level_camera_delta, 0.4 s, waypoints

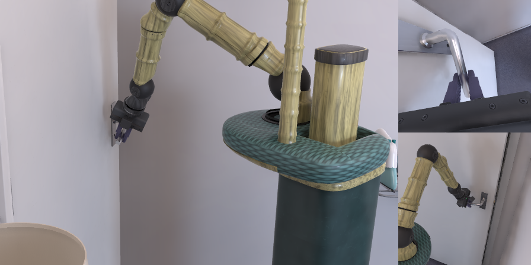R -236 607 1807, -34 85 40, 92 39 -6, 16. Camera 1596, 1 31 95, 100 -3 0

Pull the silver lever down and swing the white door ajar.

R563482473473509506485
